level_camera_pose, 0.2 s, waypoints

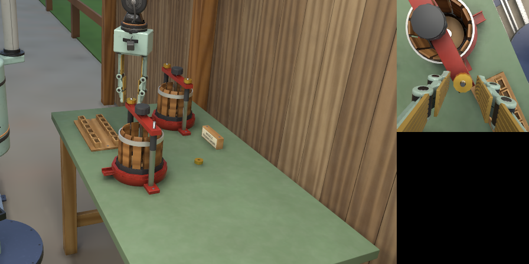R -187 574 1570, 0 100 0, -99 0 15, 48. Base. Camera 832, 4 40 91, 100 -9 0
R453644642500600500401500515048 B500500500

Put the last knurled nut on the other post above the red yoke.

R453643642
